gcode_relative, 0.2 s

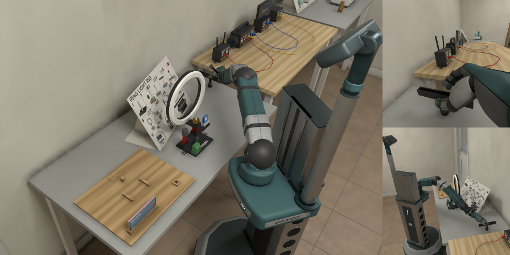R -57 -820 74, 40 -65 -65, -80 -59 9, 36, tips 15 22 124, 21 73 126, 4 72 125. Base. Camera 597 784 1148, -24 -72 -65, -96 29 3

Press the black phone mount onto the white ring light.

G91 G1 X2.1 Y-3.0 Z-8.0 A0.1 B-0.1 C0.2 S35.7
